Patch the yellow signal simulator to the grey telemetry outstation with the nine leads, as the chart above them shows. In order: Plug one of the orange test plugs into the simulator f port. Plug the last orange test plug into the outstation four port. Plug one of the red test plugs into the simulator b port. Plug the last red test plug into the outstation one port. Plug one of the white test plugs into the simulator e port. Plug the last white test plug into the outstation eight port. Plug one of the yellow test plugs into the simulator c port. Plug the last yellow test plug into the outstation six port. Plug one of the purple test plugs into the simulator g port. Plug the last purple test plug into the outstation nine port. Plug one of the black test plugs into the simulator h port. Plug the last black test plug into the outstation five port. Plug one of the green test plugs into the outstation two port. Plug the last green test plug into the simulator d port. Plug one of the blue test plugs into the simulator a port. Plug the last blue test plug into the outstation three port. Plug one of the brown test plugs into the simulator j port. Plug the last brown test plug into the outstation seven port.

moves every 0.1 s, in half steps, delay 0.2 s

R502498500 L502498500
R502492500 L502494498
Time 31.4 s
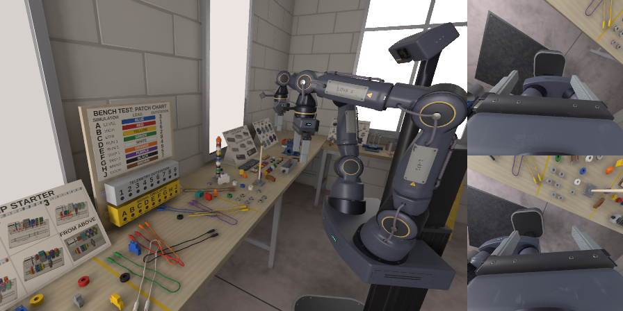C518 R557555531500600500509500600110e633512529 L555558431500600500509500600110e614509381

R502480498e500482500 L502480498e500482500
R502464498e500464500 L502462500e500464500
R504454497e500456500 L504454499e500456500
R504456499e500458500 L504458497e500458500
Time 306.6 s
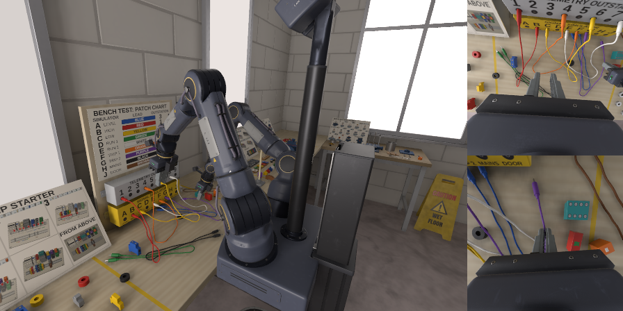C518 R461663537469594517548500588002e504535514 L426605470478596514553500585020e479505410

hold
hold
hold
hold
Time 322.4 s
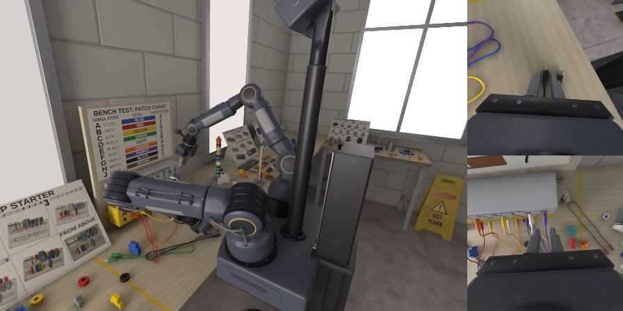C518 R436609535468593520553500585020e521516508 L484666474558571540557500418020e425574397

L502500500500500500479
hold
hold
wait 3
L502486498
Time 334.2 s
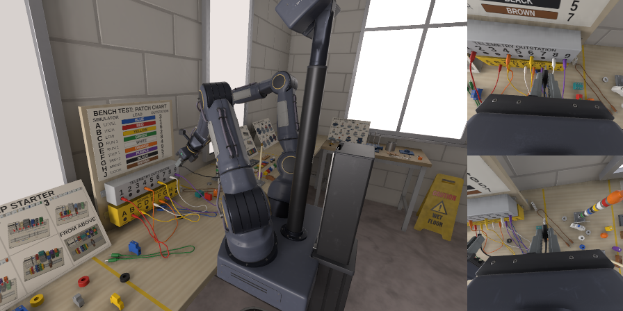C518 R469575565458587527553500585011e552502501 L435609516443574536553500585011e486517436

L493602507
L492600517
L490596530500500500500
L487584536
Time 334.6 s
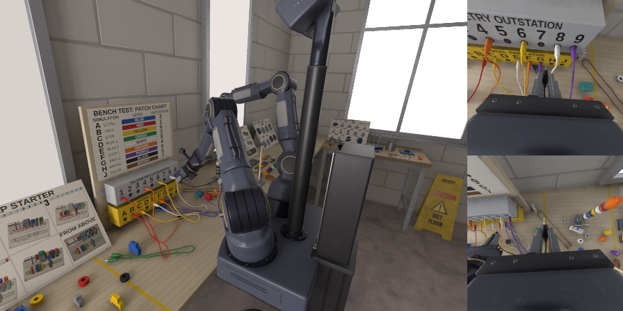C518 R469575566457587527553500585011e552502502 L434630518443574536553500585011e491531450

L487568536
L488548530
L490536517
L493522507
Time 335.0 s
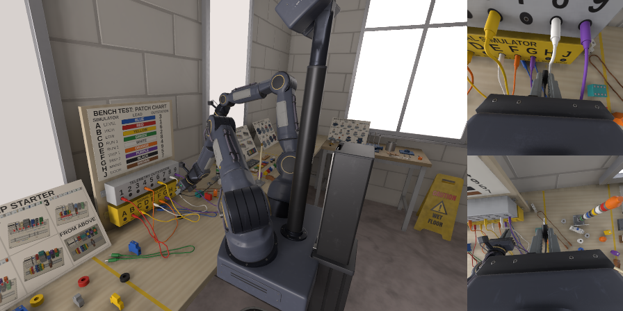C518 R469575566457587527553500585011e552502502 L431647526443574536553500585011e488547458

L496508501
hold
hold
hold
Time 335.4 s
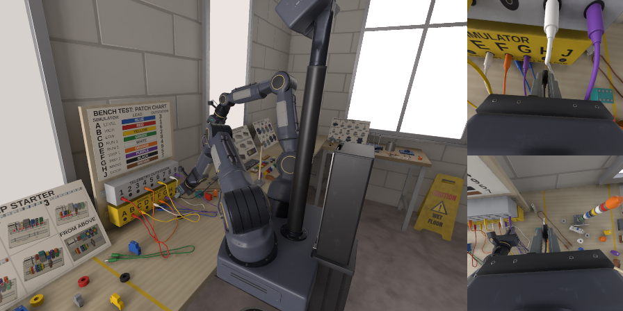C518 R469575566457587527553500585011e552502502 L429652528443574536553500585011e487550459

hold
hold
hold
hold
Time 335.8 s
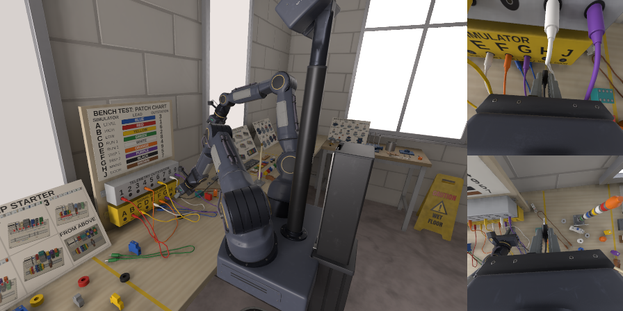C518 R469575566457587527553500585011e552502502 L429652528443574536553500585011e487550459

hold
R499496492 L499498494
hold
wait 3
L494498501503500504500
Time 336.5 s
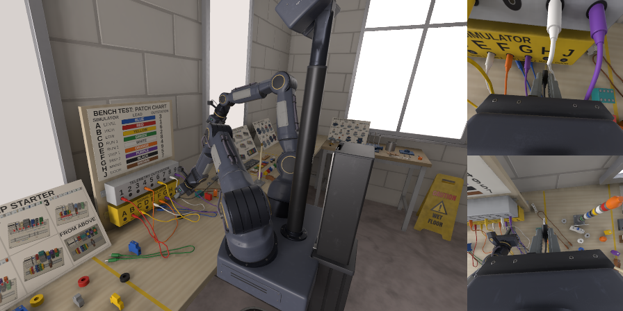C518 R468575565457587527553500585011e552502501 L429652528443574536553500585011e487550459

L488498504503500506500
L488500504503500506500
L488500502
L490498501502500502500
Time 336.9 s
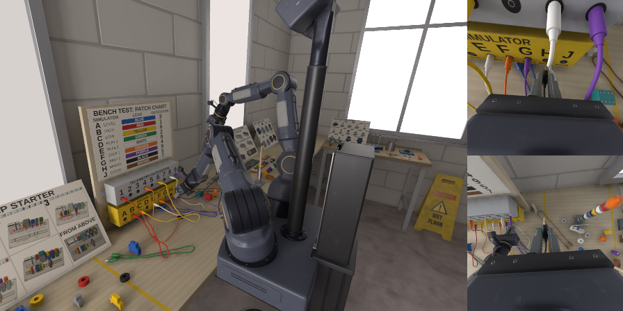C518 R469575565457587527553500585011e552502501 L428652528441572537553500585011e488552460

L490498501
L490498503
L492498503
hold
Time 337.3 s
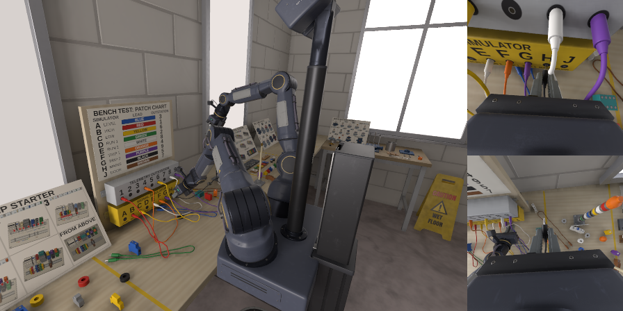C518 R469575565457587527553500585011e552502501 L425652530440571538553500585011e487553461

hold
hold
L492498501
L484498504
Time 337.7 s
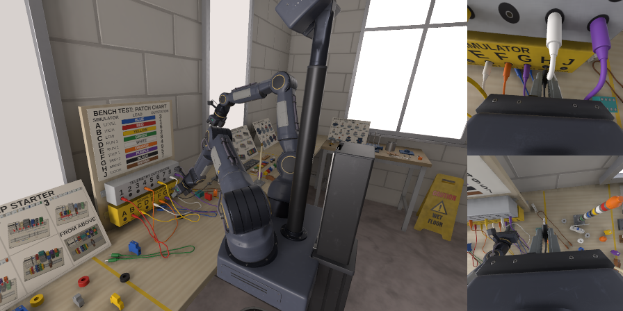C518 R469575565457587527553500585011e552502501 L425652530440571538553500585011e486553460

L483498506
L481498507
L479498509
L479498509
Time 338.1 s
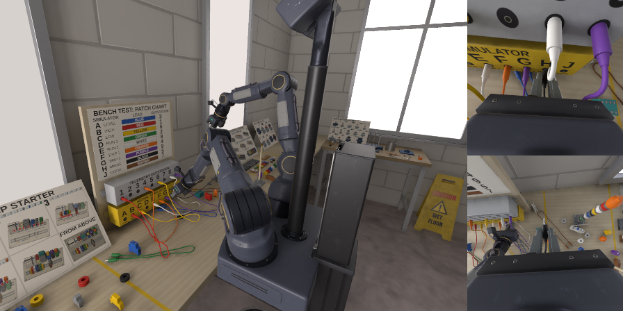C518 R469574565457586527553500585011e552502501 L423652531440570538553500585011e484555460

L477498509
L479496507
L488496502
L497496496
